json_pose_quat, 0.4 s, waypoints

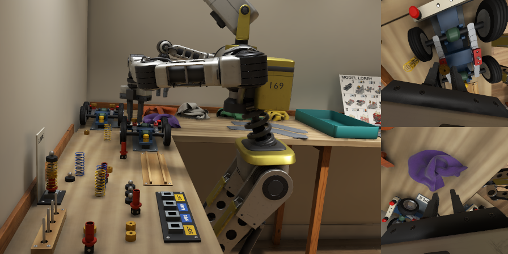R 291 -480 151, 0 0 -100, -81 59 0, 29. L 387 -161 93, 0 1 -100, -90 44 0, 30. Base. Camera 291 1311 384, -8 -98 -21, -100 6 7
{"right": {"position": [0.291, -0.480, 0.151], "rotation": [0.001, -0.455, 0.890, -0.001], "gripper": 0.029}, "left": {"position": [0.387, -0.161, 0.093], "rotation": [0.003, -0.530, 0.848, 0.002], "gripper": 0.030}, "base": [0.000, 0.000, 0.000]}

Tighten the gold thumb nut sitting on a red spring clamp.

{"right": {"position": [0.290, -0.480, 0.151], "rotation": [-0.001, -0.457, 0.890, 0.000]}, "left": {"position": [0.387, -0.160, 0.094], "rotation": [0.003, -0.072, 0.997, 0.002], "gripper": 0.000}}
